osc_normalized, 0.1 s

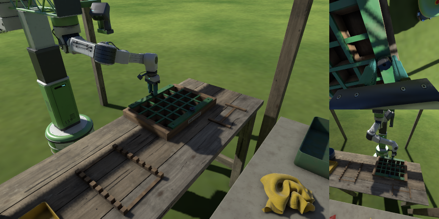R 694 294 81, 0 0 -100, -100 9 0, 39. Base. Camera 1590 -637 748, -55 64 -53, 77 64 -2

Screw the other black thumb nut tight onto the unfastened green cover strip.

[0.001, 0.002, 0.001, 0.002, 0.000, 0.321, 0.18, 0.000, 0.000, 0.000]
